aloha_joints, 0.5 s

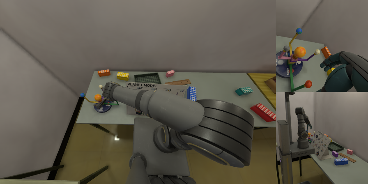R joints -3 -8 58 126 -21 25 42, 272 338 257, 1 0 -100, 81 59 1, 65, tips 13 1 104, 18 77 105, 3 78 105. Torso joints 576. Base. Camera 6 161 752, 52 1 -86, 2 -100 0
[-0.050, -0.144, 1.005, 2.205, -0.362, 0.445, 0.736, 0.80, 0.013, 0.001, 0.104, 0.018, 0.077, 0.105, 0.003, 0.078, 0.105, 0.576, 0.000, 0.000, 0.000]

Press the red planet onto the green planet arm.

[-0.136, -0.226, 0.933, 2.191, -0.203, 0.511, 0.625, 0.80, 0.013, 0.001, 0.104, 0.018, 0.078, 0.105, 0.004, 0.077, 0.105, 0.576, 0.000, 0.000, 0.000]
